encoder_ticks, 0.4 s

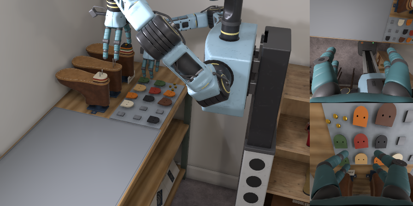R joints 49 76 -61 102 -102 81 119, 434 -396 113, 1 0 -100, 7 100 0, 56, tips 19 -36 131, 19 36 131, -19 36 131, -19 -36 131. L joints 149 33 -116 93 -42 99 -37, 403 138 484, 0 0 -100, 0 -100 0, 112, tips 19 66 131, 19 -66 131, -19 -66 131, -19 66 131. Torso joints 713. Base. Camera -43 1357 1088, 21 -82 -54, -97 -26 2
2603,2914,1356,3214,892,2967,3401,56,19,-36,131,19,36,131,-19,36,131,-19,-36,131,3747,2423,727,3112,1568,3172,1623,112,19,66,131,19,-66,131,-19,-66,131,-19,66,131,713,0,0,2048

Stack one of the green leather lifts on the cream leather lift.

2519,2975,1326,3124,922,2831,3272,57,19,-37,131,19,37,131,-19,37,131,-19,-36,131,3746,2423,727,3111,1567,3172,1622,112,19,66,131,19,-66,131,-19,-66,131,-19,66,131,713,0,0,2048
